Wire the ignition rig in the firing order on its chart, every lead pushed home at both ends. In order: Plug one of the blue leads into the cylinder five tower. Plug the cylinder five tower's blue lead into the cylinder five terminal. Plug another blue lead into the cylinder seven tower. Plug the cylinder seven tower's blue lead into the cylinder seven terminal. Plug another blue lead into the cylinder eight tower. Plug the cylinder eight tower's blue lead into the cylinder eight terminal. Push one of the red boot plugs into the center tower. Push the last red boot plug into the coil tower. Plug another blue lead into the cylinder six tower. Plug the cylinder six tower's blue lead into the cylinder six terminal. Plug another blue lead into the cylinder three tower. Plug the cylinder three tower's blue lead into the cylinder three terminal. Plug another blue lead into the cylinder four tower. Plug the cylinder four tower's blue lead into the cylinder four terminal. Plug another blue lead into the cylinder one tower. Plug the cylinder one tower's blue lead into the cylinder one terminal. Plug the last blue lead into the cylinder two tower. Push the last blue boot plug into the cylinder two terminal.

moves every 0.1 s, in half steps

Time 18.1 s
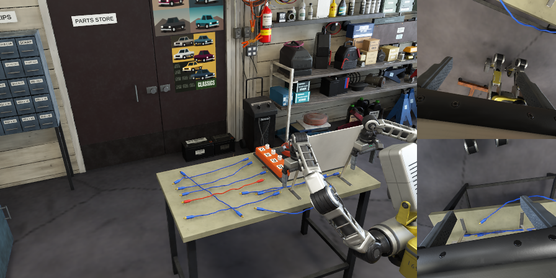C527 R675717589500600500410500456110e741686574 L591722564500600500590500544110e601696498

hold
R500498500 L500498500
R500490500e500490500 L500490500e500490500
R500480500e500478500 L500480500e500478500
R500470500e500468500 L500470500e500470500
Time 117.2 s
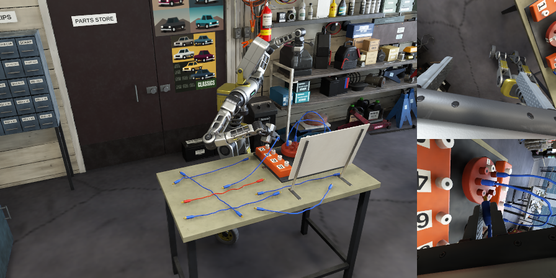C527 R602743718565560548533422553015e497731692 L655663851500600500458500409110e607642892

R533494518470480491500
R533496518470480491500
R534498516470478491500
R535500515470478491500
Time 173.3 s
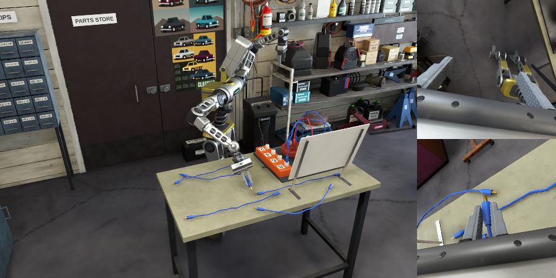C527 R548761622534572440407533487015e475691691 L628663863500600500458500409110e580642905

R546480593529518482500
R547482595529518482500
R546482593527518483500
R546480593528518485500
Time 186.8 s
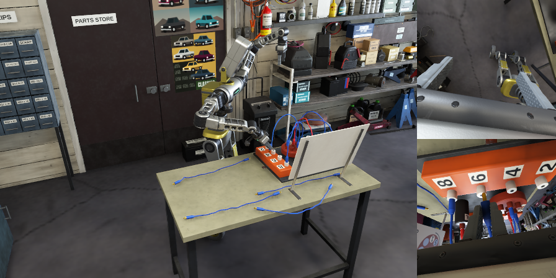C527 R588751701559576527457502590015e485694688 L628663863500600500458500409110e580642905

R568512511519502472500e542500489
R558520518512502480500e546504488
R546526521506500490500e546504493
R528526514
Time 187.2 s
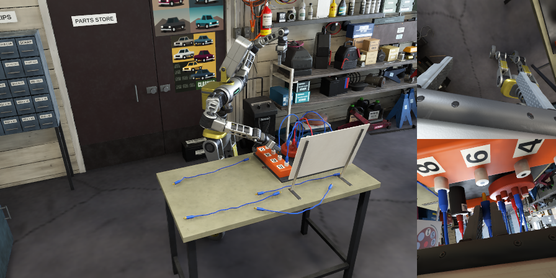C527 R601755704570563533458499591015e495695686 L628663863500600500458500409110e580642905

R511526508
R502518504
hold
R500500500
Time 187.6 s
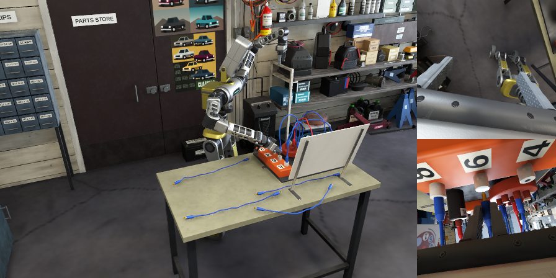C527 R602759705570563533458499591015e497696686 L628663863500600500458500409110e580641905

hold
hold
R500504500499502498500
R502508499501502497500
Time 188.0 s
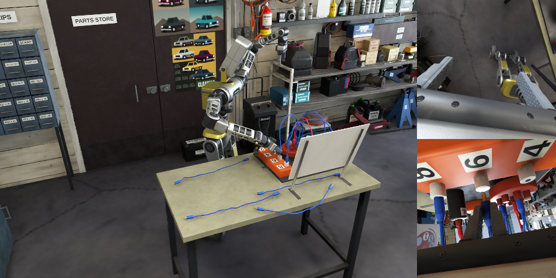C527 R603759705571562533458500591015e497696686 L628663863500600500458500409110e580641905

R500512500501500497500
R500514500
R501524502498500501500
R499534503499500503500
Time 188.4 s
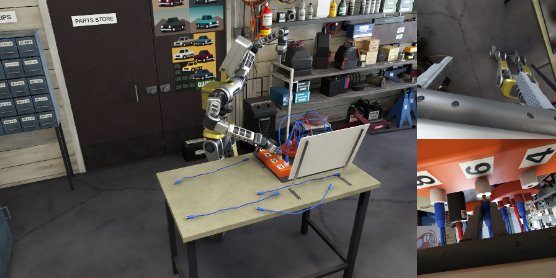C527 R603762705572562533458500591015e498697686 L628663863500600500458500409110e580641905

R496538502500500504500
R496536502501500506500
R496536502
R496526502
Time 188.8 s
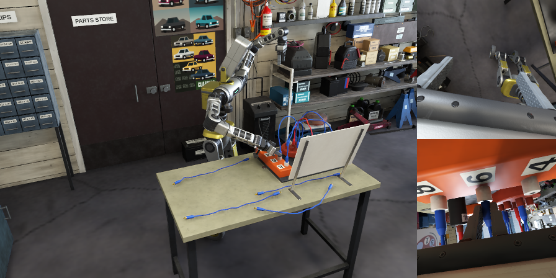C527 R603765705572561533459500591015e499699686 L628663863500600500458500409110e580641905

R498512501500500504500
R500498500499498503500
R500494500500498500500
R500494500500500500500
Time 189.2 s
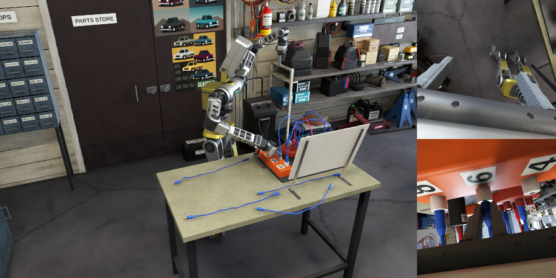C527 R603765705571562533458500591015e499699686 L628663863500600500458500409110e580642905

hold
hold
R500500500
R500504500500500500510
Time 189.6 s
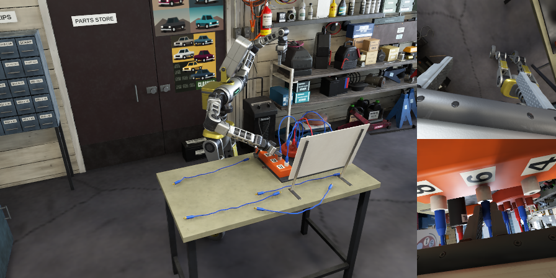C527 R603765705571562533458500591015e499699686 L628663863500600500458500409110e580641905

R497506499500500500506
hold
hold
hold
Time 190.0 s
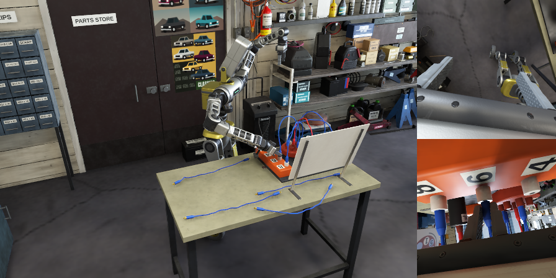C527 R603765705572561533458500591015e499699686 L628663863500600500458500409110e580641905

hold
hold
R500502500
R497498499
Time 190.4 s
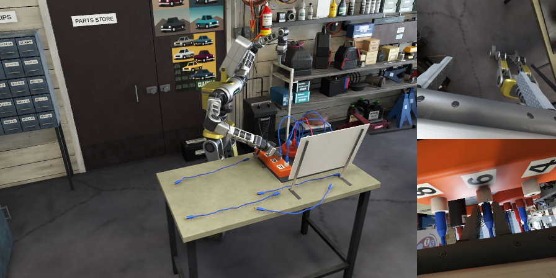C527 R603765705571562533458500591021e499699686 L628663863500600500458500409110e580641905

R485484494
R469470485500500500525
R453464476502500499500
R438468470505504502500
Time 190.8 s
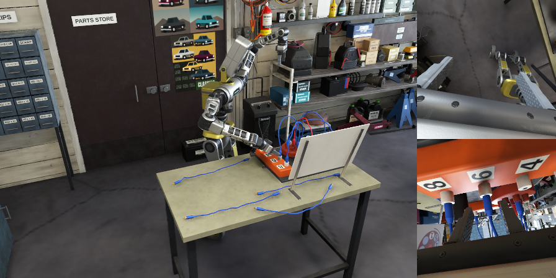C527 R595759701572561533459499591046e491697687 L628663863500600500458500409110e580641905

R423474467512510505500
R418474472520516507500
R429466491521516509500
R447458511518514508500e438498529
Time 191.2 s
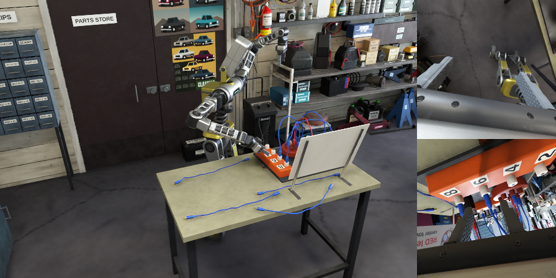C527 R580754697572561533468487594046e474696692 L628663863500600500458500409110e580641905

R470458524515510506500e456502524
R485466527e475504516
R495482516503502501500
R498496505
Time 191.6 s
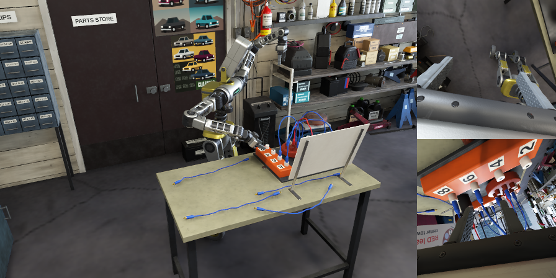C527 R575747701572561533474480594046e467696696 L628663863500600500458500409110e580642905

hold
hold
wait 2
R501500502501500502500
R502500504504500503500
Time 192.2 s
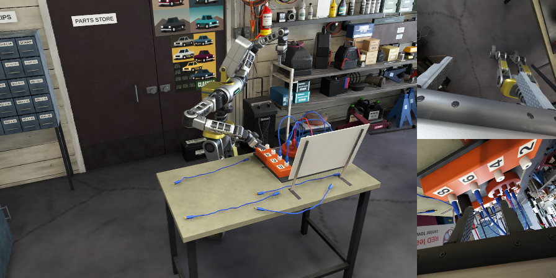C527 R575747701572561534474479594046e467696695 L628663863500600500458500409110e580642905

R504502507505500504500
R503502510506502506500
R504502511506502506500
R505504513508502507500
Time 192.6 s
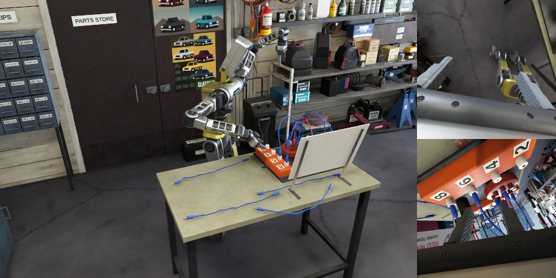C527 R576747704570562536476474593046e468696695 L628663863500600500458500409110e580642905

R504504516511502508500e514492492
R506506519512504509500e516490491 Le499496503
R508506523513504511500
R508508527514504513500
